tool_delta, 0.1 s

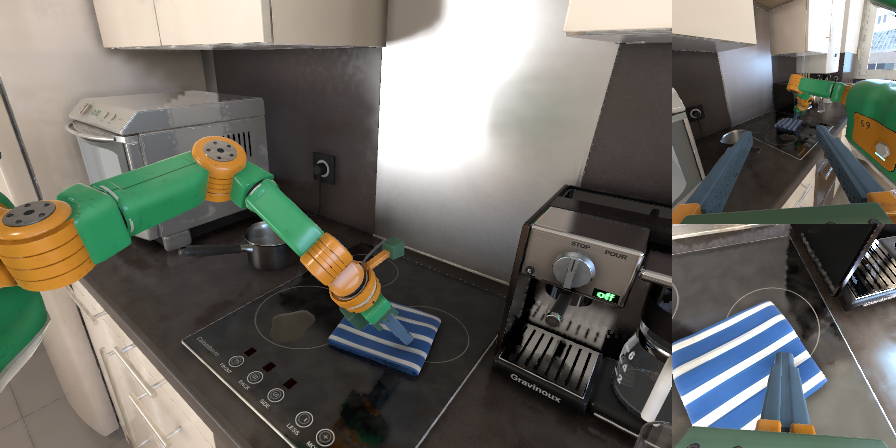R 112 426 487, 55 79 26, 43 1 -90, 0. L -599 152 592, 100 7 -5, -5 -6 -100, 80. Camera 457, 0 41 91, 100 0 0

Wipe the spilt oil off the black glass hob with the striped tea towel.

R478512485496497506500 L500500500500500500500
